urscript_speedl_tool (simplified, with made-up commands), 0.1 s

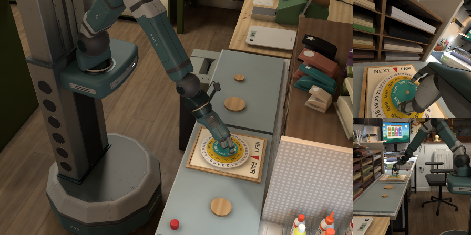R 159 947 921, 29 95 13, 44 -1 -90, 41, tips 15 8 125, 16 83 126, 6 44 63. Camera 1002, 0 67 74, 100 0 0

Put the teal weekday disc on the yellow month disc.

speedl(in_tool([0.000, 0.000, 0.000, 0.00, 0.00, 0.00]), a=5)
rq_move(186)
set_thumb([0.000, 0.000, 0.000])
set_index([0.000, 0.000, 0.000])
set_middle([0.000, 0.000, 0.000])
